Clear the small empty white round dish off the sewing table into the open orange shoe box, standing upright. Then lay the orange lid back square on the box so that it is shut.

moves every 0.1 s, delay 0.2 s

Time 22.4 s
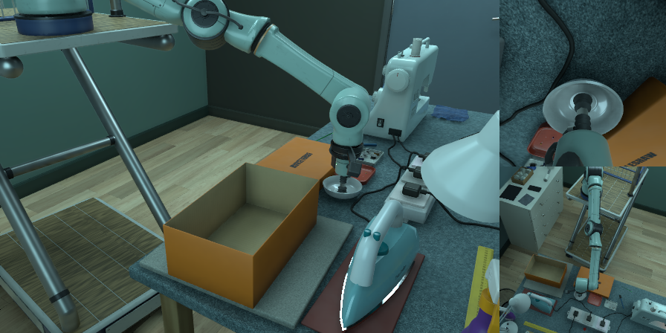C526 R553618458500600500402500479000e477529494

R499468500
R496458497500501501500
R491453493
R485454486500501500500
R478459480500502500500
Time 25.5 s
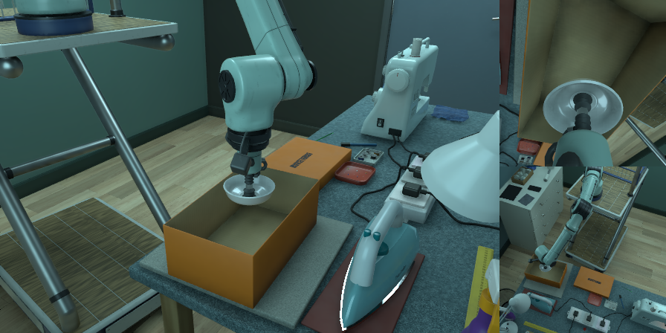C526 R500591405500600500401500489000e477478470

R499534500
R500530501
R500522501
R499514501
R499509501
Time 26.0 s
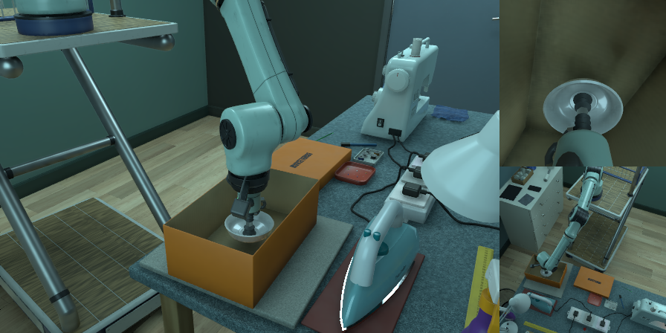C526 R500610405500600500400500490000e476494467

R500506500
R500503500
R499501501500500500530
hold
hold
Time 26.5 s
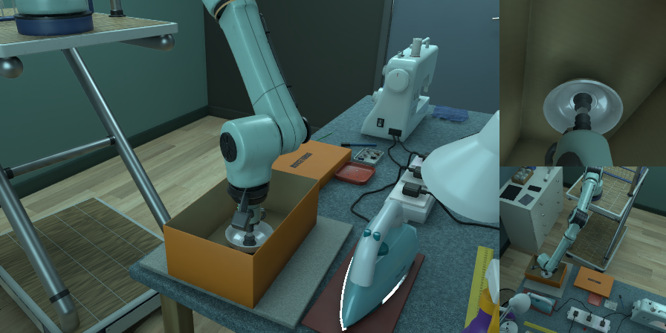C526 R500614405500600499401500490000e475499467

hold
hold
hold
R500493500
R500486500
R500475500
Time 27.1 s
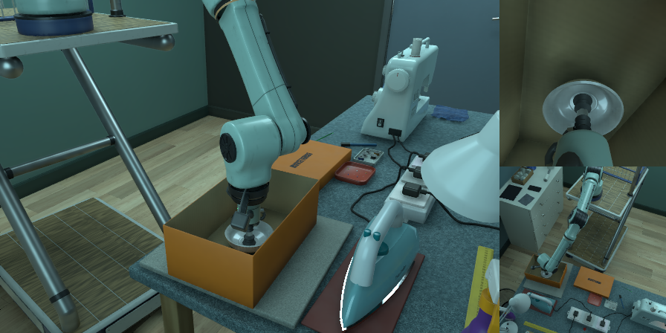C526 R500614405500600499400500490040e475499467

R500465501500500499500
R500455504497500493500e503452507
R502450508494501487500
R506452518492501485500
R509459529492500484500
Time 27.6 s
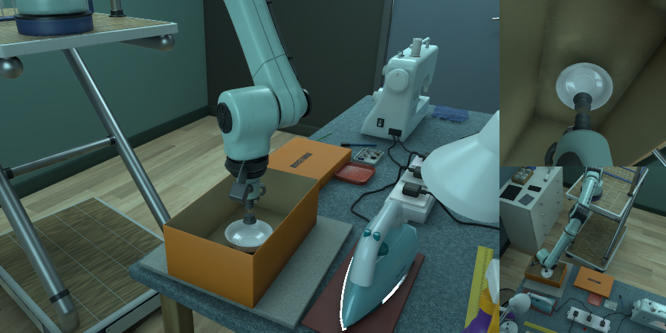C526 R500599406505600498401505490040e476483469

R513470539493500484500
R514482543493501485500
R512492538494501488500
R508497529496500491500
R508498525497500492500
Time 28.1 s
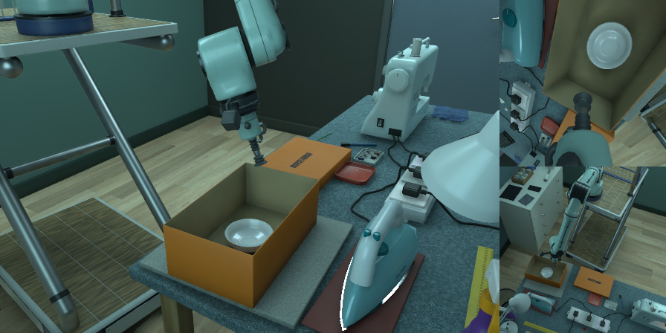C526 R506581423534592483406532489040e467452465

R509498525496500492500e468515458
R513499534495500489500e479523469
R517500545494500485500e488531476
R518499550498500487500e501527490
R518499551504500493500e511518503
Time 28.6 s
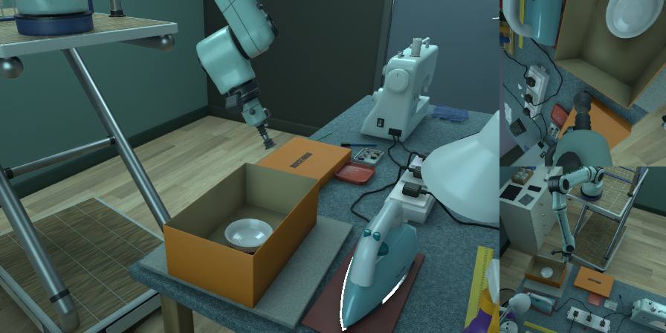C526 R511580439549584475413547485040e448456440

R517501551507499496500e515514508
R517502551507498497500e516515510
R517504550507498497500
R516507547507498498500
R513510538507498499500
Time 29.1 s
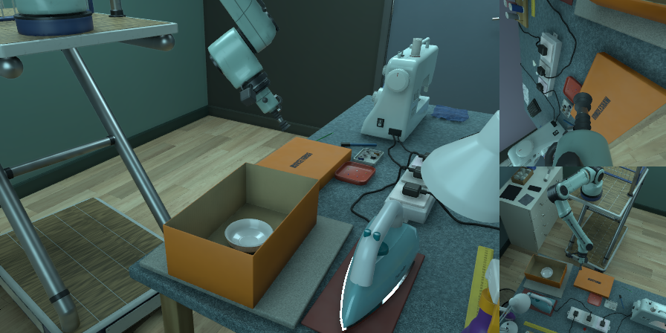C526 R521581467560577480420559488040e453466440

R510512529505499502500
R507515520504499508500
R505516515503499515500e522495529
R504516511503500518500
R505516508503500517500
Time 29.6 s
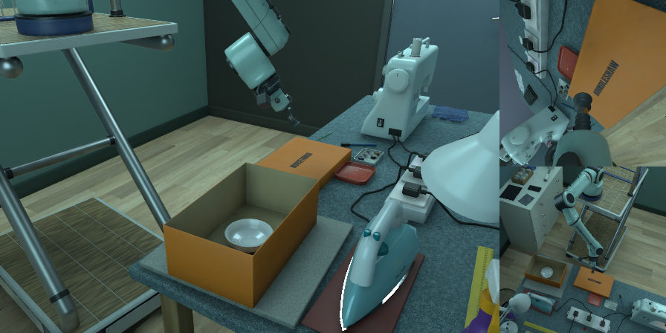C526 R528587486558581491418557493040e463473449

R505514505503500514500
R503511502503501511500
R500507501502500506500
hold
R499499500500500501500
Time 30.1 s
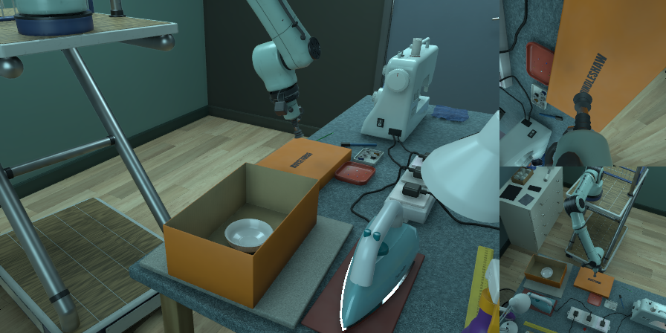C526 R531596490532595495405532495040e471475460

hold
hold
hold
R499499501
R499501501500500501500
R500505500501500505500
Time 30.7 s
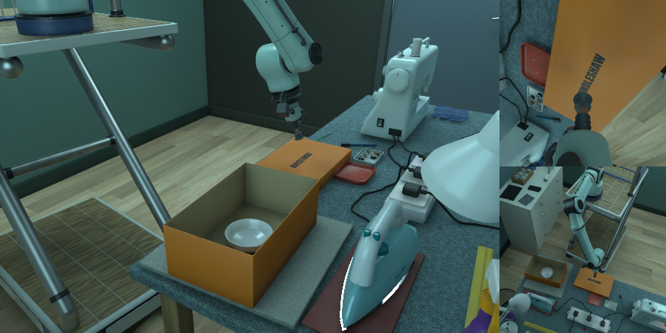C526 R531597490530595495405530495040e470477459

R502509499502500510500
R503513500502500513500
R503515500502500515500
R503516500503501515500
R502516500502501511500
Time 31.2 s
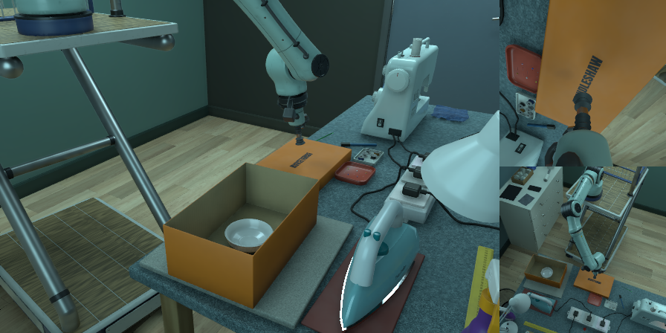C526 R532601489517599497402517496040e469486456

R500517500501500505500
R500515501500500501460
R499511501
R499506500
hold
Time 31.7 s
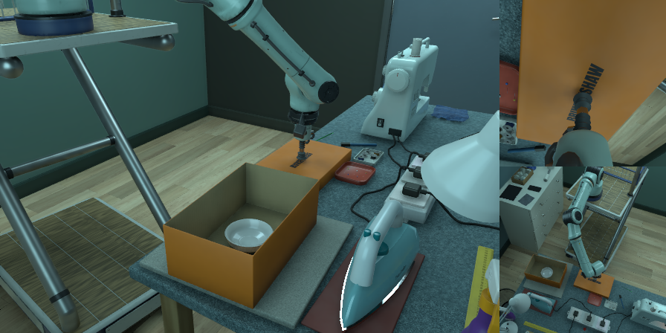C526 R533610489500600500400500497040e470500458

hold
hold
hold
R500495501
R500488501
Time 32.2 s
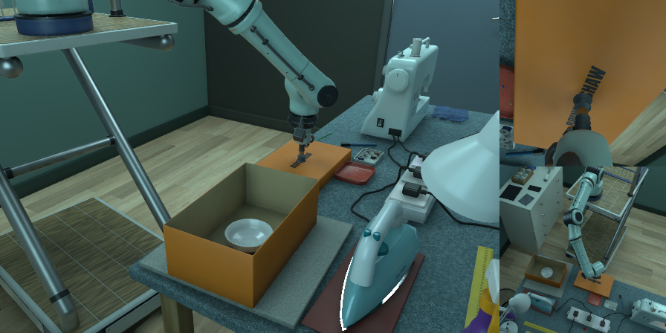C526 R533612489500600500400500497000e470502459

R500477500
R499467498500499500500
R497457494
R494452487
R491455478500499500500
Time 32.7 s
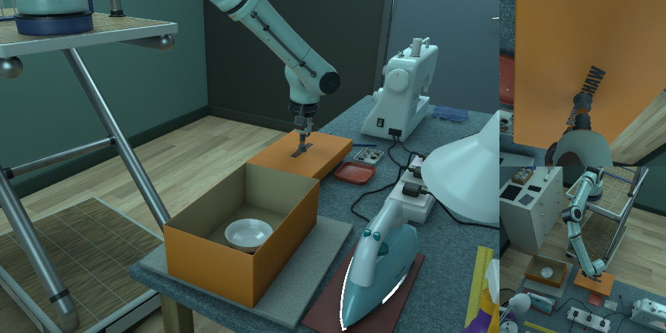C526 R533603489501600500400501496000e469494457

R488460470
R484468462500499501500
R482476457500499501500
R481484454
R480489452500499500500
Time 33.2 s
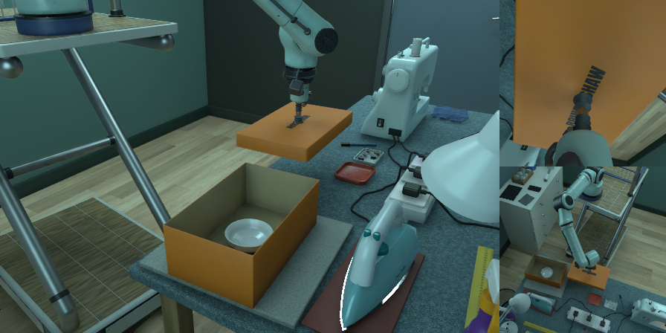C526 R527581475501600500400500494000e459476444

R480494451
R480497451500499500500
R480499452
R480499452500499500500
R481499451
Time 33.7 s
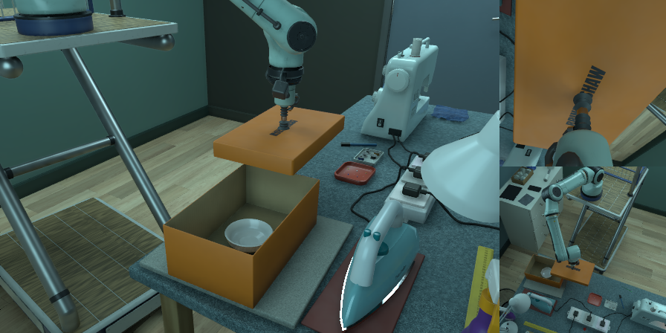C526 R517576448500600500400500492000e443473431

R480499451499499500500
R480501452
R481503454500499500500
R484506461
R487509469
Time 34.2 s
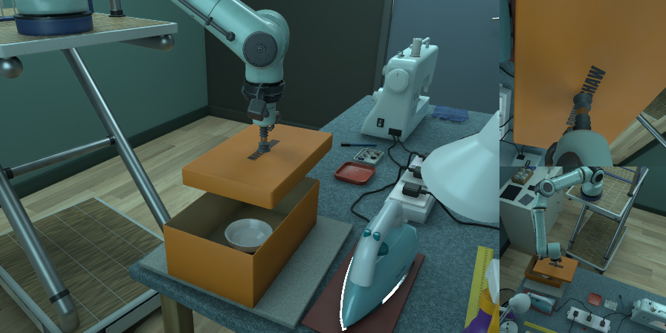C526 R506576420500600500400500491000e428476421

R492509481
R496507491
R498504497
hold
R500498501
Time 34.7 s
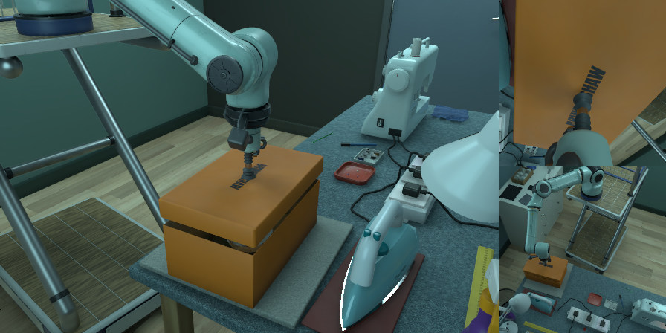C526 R500581406500600500400500490000e423482418

hold
hold
hold
R500500501
R501501501
R501502501
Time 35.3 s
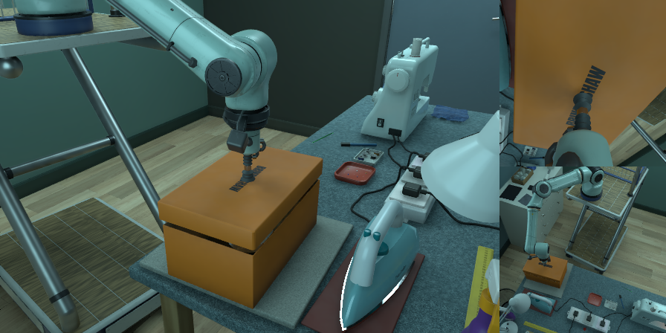C526 R500581405500600500400500490000e423482418

R500503501
R499504501
R499505501
R500505501
R500505501
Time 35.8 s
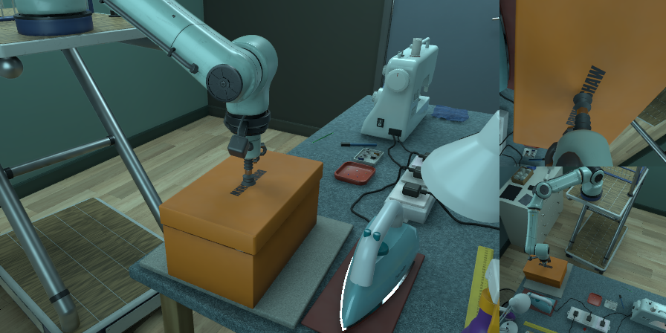C526 R500583405500600500400500490000e423484418

R500504500
R500504500
R500504501
R499504501
R499505501
